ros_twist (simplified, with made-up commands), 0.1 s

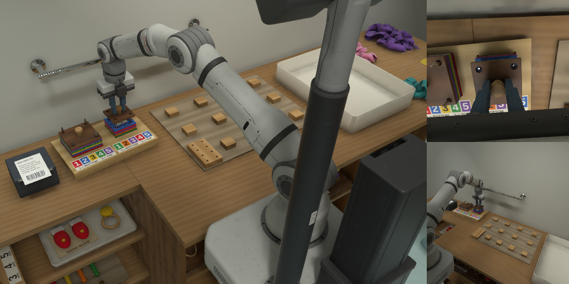R 764 154 110, 4 1 -100, 6 -100 0, 22. Base. Camera -419 578 994, 63 -43 -64, -55 -83 2

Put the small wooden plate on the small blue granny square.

twist: {linear: {x: -0.003, y: 0.004, z: -0.054}, angular: {x: 0.00, y: 0.00, z: 0.00}}
gripper: {position: 0.013}
cmd_vel: {linear: {x: 0.000, y: 0.000}, angular: {z: 0.00}}
